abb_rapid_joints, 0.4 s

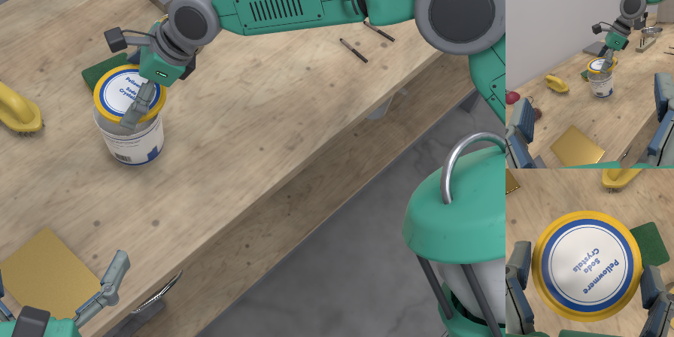R joints 128 -2 30 68 -7 -32 152, 694 -11 1047, 40 43 -81, 73 -68 0, 109. L joints 161 77 39 139 65 19 49, 452 238 1214, 73 -66 -17, -67 -75 0, 116. Torso joints 286. Camera 140 257 1810, 36 -35 -86, -69 -72 1
T_ROB_R: MoveAbsJ [127.5,-1.7,29.9,67.7,-6.5,-31.6,151.5], vmax, fine, tool0;
T_ROB_R: g_MoveTo 108.6;
T_ROB_L: MoveAbsJ [160.9,76.7,38.7,139.0,64.5,19.1,49.0], vmax, fine, tool0;
T_ROB_L: g_MoveTo 116.0;
Set_torso [286.4];

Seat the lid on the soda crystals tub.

T_ROB_R: MoveAbsJ [124.4,-2.3,31.3,65.4,-9.3,-31.2,152.4], vmax, fine, tool0;
T_ROB_R: g_MoveTo 93.0;
T_ROB_L: MoveAbsJ [160.7,76.8,38.9,139.1,64.1,19.1,49.3], vmax, fine, tool0;
Set_torso [287.3];
